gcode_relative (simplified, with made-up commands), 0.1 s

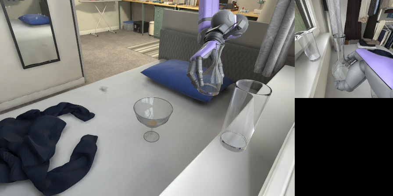R 475 332 439, 28 55 -79, 90 -44 1, 58, tips 15 10 123, 22 82 123, 4 84 123, -12 80 120, -27 78 107. Base. Camera 986 551 693, -62 -58 -53, -70 71 3

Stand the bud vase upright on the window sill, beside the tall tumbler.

G91 G1 X-2.2 Y23.6 Z3.9 A0.0 B0.0 C2.4 S43.1
